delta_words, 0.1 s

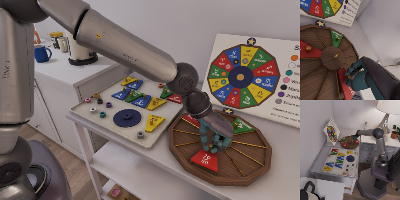R 167 401 353, -8 99 -13, 100 7 -4, 3, tips 15 35 125, 24 55 126, 6 53 125, -10 41 60, -22 40 54. Base. Camera 462, -1 55 84, 100 3 0

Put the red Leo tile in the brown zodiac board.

R right 0 close 3t501506499i499495498m500499499r500500501l500500500 B500500500
